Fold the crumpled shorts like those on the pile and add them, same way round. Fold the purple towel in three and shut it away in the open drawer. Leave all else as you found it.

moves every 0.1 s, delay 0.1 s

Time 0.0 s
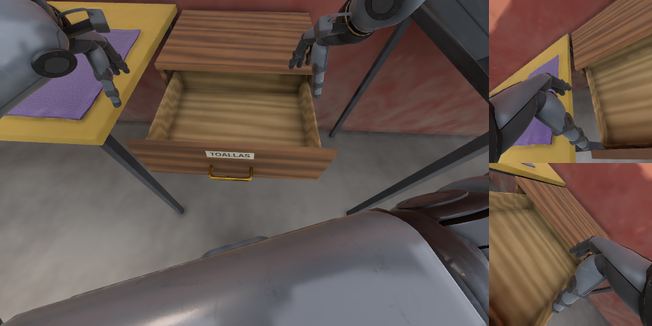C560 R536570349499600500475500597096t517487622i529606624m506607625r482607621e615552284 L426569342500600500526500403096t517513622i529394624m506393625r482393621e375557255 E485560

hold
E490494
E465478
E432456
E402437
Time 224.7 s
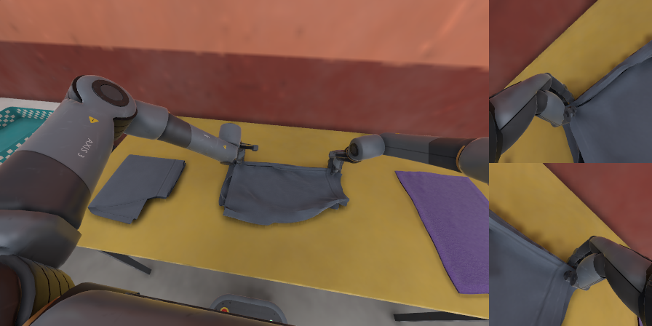C549 R592653370497598483516518597001t517540622i524558624m506558624r487552621e604552283 L493653384497598483484483403000t518455620i525440624m506439624r487443621e435547320 E509549

R500500501t502516494i499488496m500494498 Lt502484493i499514495
R500500502t501510496i499492497m500496498r500502500 L500500501t501486494i499513495m500506498
R500500502t500499500i500499499m500501500r499507500 L500500501t501488495i499512496
R500500502t500493501i500503500m500503500 L500500502t500495498i499508497m500504499r500499500
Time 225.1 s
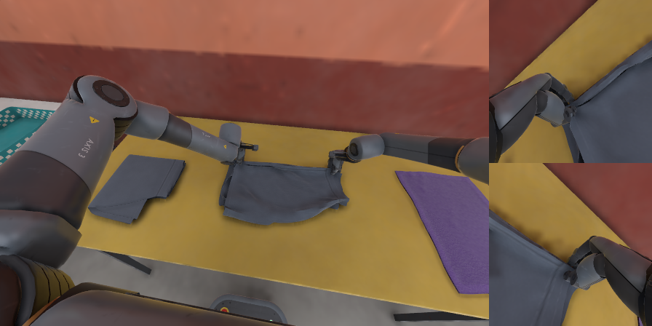C549 R592653370497598483516518597002t517540622i524558625m506558625r487552621e604552283 L494653384497598483484483403000t518455620i525440624m506439624r487443621e435547320 E509549

R500500502t500493501i500503500r499507500 L500500502t499508502i500501499m500499500r499494500
R500499503t500489501i501507500m500506500r499508500 L501499502500500499500t499515503i500496500m500496500r499492500
R500499503t500495500i500504500m500503500r500505500 L501499502t499514503m500497501
R500499502t500493500i501506500m500506500r499507500 L500499502t499515502i501491501m500494501r499493500
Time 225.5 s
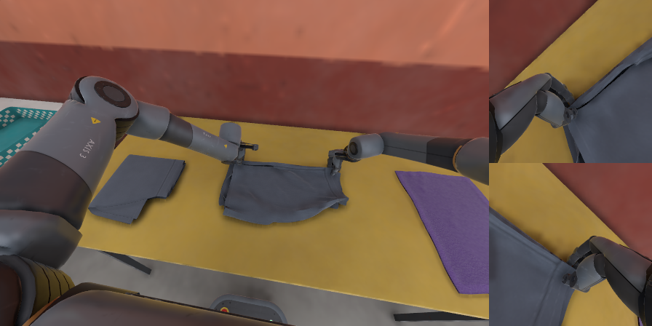C549 R592653372497598483516518597013t517532624i525562625m506562625r486561621e603553284 L494653385497598483484483403007t518463622i525440624m506438624r486438621e435547320 E509549

R500500502t500498500i500502500m500502500r500503500 L500500502t499506501i500496501m500497501r500497500
R501500502t500494500i501506500m500507500r499507500 L500499502t500507500i501494500m500493500r499494500
R501500502t500497500i500503500m500503500r500503500 L501499502t500501500i500499500m500498500r500498500
R500499502501501500500t500493500i501507500m500507500r499507500 L500499502500501500500t500506500i501494500m500493500r499493500
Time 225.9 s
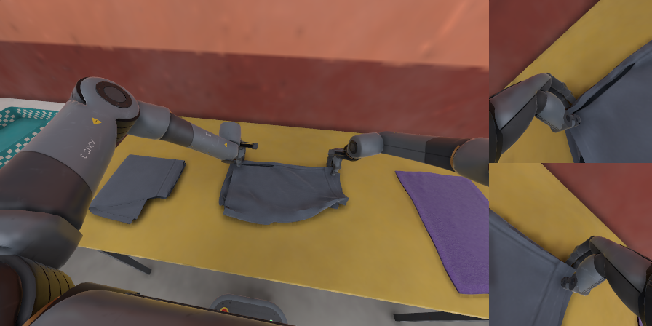C549 R592653372497598482516518597025t517526624i525567625m506568625r486568621e603554284 L494653386497598483484483403026t517475624i525432625m506432625r486432621e436548321 E509549

R500497501t500497500i500502500m500502500r500502500 L500498502t500502500i500498500m500498500r500498500
R500494501501500500500t500493500i501507500m500507500r499506500 L499495502501501500500t500507500i501493500m500493500r499493500
R501489500t500497500i500502500m500502500r500502500 L500490502501503500500t500501500i500499500m500499500r500499500
R501479500501500500500t500493500i501507500m500507500r499507500 L499481501501504499500t500506500i501494500m500494500r499494500e496485499
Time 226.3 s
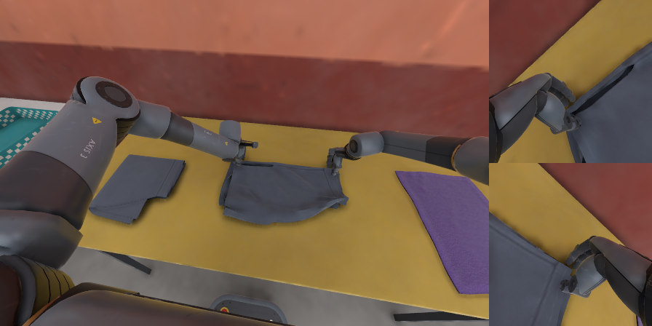C549 R593652373497599484517517597036t517520624i526573625m506573625r485574621e603553284 L494652387497599483483483403036t517480624i526427625m506427625r485427621e436547320 E509549

R502471500502500500500t500498500i500502500m500502500r500502500 L499473501502504499500t500502500i500498500m500498500r500498500e493478497
R501469500502500500500t500493500i501507500m500507500r499507500 L499469501502504500500t500507500i501493500m500493500r499493500
R501472499502500500500t500498500i500502500m500502500r500502500 L498471499502506500500t500502500i500498500m500499500r500499500
R500477500502501500500t500494500i501506500m500506500r499506500 L496473496502510499500t500506500i501494500m500494500r499494500
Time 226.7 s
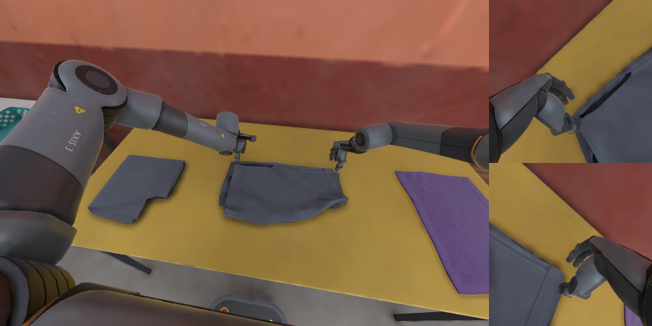C549 R593642373497599486516514598047t517515624i526579625m506579625r485579621e605546281 L494642388497599486477486404046t517484624i526422625m506422625r485421621e433540320 E509549

R499482499502501499500t500498500i500502500m500502500r500502500 L493476492503514498500t500502500i500498500m500498500r500498500
R498484498502501499500t500495500i500505500m500505500r500505500e501485496 L488476487504515497500t500506500i501494500m500494500r499494500
R497485498502501500500t500497500i500502500m500502500r500502500e501486495 L483477481504515497500t500503500i500498500m500498500r500498500
R497486497502501500500t500495500i500504500m500504500r500504499e501488496 L480477477503516498500t500505500i500495500m500495500r500495500
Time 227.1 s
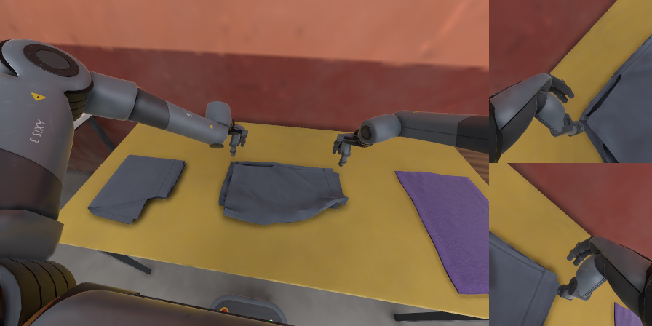C549 R593633373498599489518511598057t517510624i527584625m506584625r484584622e607539279 L490631384497600491459491409056t516489624i527417625m506417625r484417621e423532315 E509549

R497488497503501500500t500497500 L480480475503516498500i500497500
R498489498503501500500t500497500i500503500m500503500r500503500 L482482474503516498500t500504500i500496500m500496500r500496500
R499489498502501499500t500497500i500503500m500503500r500503500 L484486474503516498500t500503500i500497500r500497500e470492477
R498490498502501499500i500502500 L487489476502516498500m500498500e475496480
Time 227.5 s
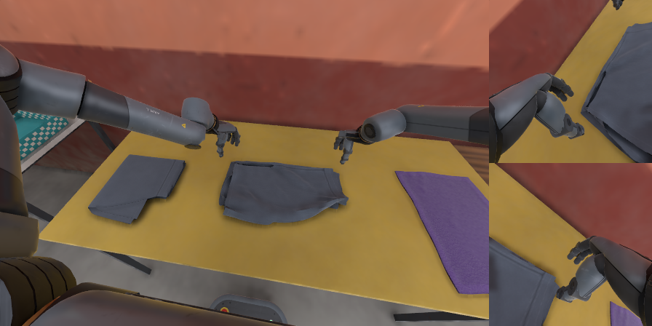C549 R592628372498600494519507598065t517506624i527588625m506588625r484588621e607535277 L482622375499600498439497421065t516494624i527412625m506412625r484412621e409525307 E509549

R497490498502500500500 L489493477501517499500e483494484
R498490498502500500500 L492494477500518500500e490491487
R499491498 L494495476500518500500e491491487
R499492499501500499500 L496495475500518500500
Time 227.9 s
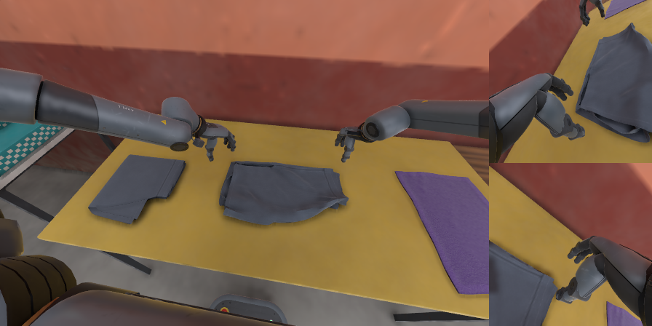C549 R591623372499600497520503598069t517504624i527589625m506590625r484590621e608531275 L477618365501600500421501439069t516496624i527410625m506410625r484410621e401523299 E509549

R499492499 L496496474500518501500
R498492499502500500500 L496497474499518501500
R498494498 L497497476499517500500
R499495499501500500500 L499498479500514500500
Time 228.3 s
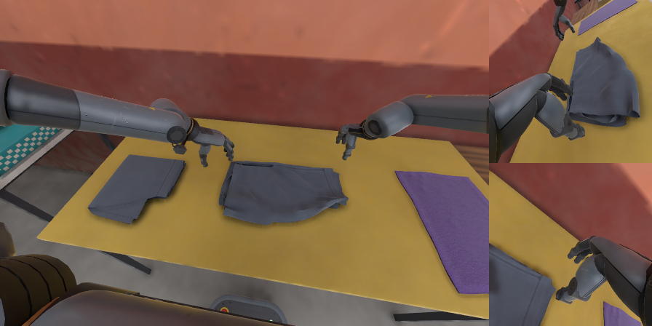C549 R591620371500600499520501598069t517504624i527589625m506590625r484590621e608529273 L475616354500600500408501462069t516496624i527410625m506410625r484410621e395523294 E509549

R500496500 L500499482500512500500
R500497500501500500500 L500499486500509500500
R499498499 L500500490500507500500
hold
